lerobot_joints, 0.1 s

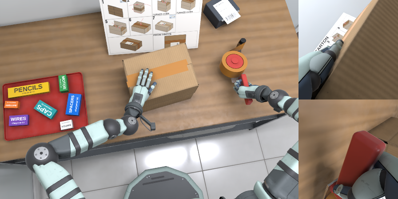R joints 130 43 -16 99 -28 -8 -152, 516 -405 101, 71 -26 -66, 0 93 -37, 15, tips 15 26 104, 19 53 105, 4 54 106, -10 49 102. L joints 89 34 69 112 13 49 -71, 545 14 145, 39 -18 -90, -81 39 -43, 24, tips 46 -88 62, 23 -121 81, 4 -128 84, -15 -122 82. Torso joints 782. Base. Camera 230 59 1222, 25 -5 -97, -18 -98 1
{"right_j1.pos": 130.2, "right_j2.pos": 43.3, "right_j3.pos": -16.0, "right_j4.pos": 98.9, "right_j5.pos": -28.4, "right_j6.pos": -8.3, "right_j7.pos": -151.7, "right_grip.pos": 19, "right_thumb_x.pos": 14.7, "right_thumb_y.pos": 25.9, "right_thumb_z.pos": 103.9, "right_index_x.pos": 19.1, "right_index_y.pos": 52.8, "right_index_z.pos": 104.8, "right_middle_x.pos": 4.1, "right_middle_y.pos": 54.2, "right_middle_z.pos": 105.5, "right_ring_x.pos": -10.1, "right_ring_y.pos": 48.8, "right_ring_z.pos": 101.9, "left_j1.pos": 88.7, "left_j2.pos": 34.3, "left_j3.pos": 69.5, "left_j4.pos": 112.5, "left_j5.pos": 12.6, "left_j6.pos": 49.4, "left_j7.pos": -71.0, "left_grip.pos": 30, "left_thumb_x.pos": 46.3, "left_thumb_y.pos": -87.6, "left_thumb_z.pos": 62.2, "left_index_x.pos": 22.5, "left_index_y.pos": -120.7, "left_index_z.pos": 80.9, "left_middle_x.pos": 3.6, "left_middle_y.pos": -128.4, "left_middle_z.pos": 84.2, "left_ring_x.pos": -14.8, "left_ring_y.pos": -122.0, "left_ring_z.pos": 81.5, "t1.pos": 781.9, "forward.pos": 0.0, "left.pos": 0.0, "turn_left.pos": 0.0}

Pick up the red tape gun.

{"right_j1.pos": 138.2, "right_j2.pos": 37.1, "right_j3.pos": -16.4, "right_j4.pos": 96.6, "right_j5.pos": -19.5, "right_j6.pos": -21.6, "right_j7.pos": -132.6, "right_grip.pos": 0, "right_thumb_x.pos": 14.8, "right_thumb_y.pos": 52.7, "right_thumb_z.pos": 92.7, "right_index_x.pos": 17.1, "right_index_y.pos": 37.3, "right_index_z.pos": 98.8, "right_middle_x.pos": 3.9, "right_middle_y.pos": 42.2, "right_middle_z.pos": 100.8, "right_ring_x.pos": -9.9, "right_ring_y.pos": 46.5, "right_ring_z.pos": 101.2, "left_j1.pos": 88.3, "left_j2.pos": 33.7, "left_j3.pos": 69.9, "left_j4.pos": 111.4, "left_j5.pos": 16.1, "left_j6.pos": 48.1, "left_j7.pos": -69.1, "left_grip.pos": 12, "left_thumb_x.pos": 47.3, "left_thumb_y.pos": -87.4, "left_thumb_z.pos": 62.3, "left_index_x.pos": 21.7, "left_index_y.pos": -115.4, "left_index_z.pos": 87.1, "left_middle_x.pos": 3.6, "left_middle_y.pos": -122.5, "left_middle_z.pos": 91.2, "left_ring_x.pos": -14.7, "left_ring_y.pos": -117.9, "left_ring_z.pos": 85.7, "t1.pos": 781.4, "forward.pos": 0.1, "left.pos": 0.1, "turn_left.pos": 0.0}
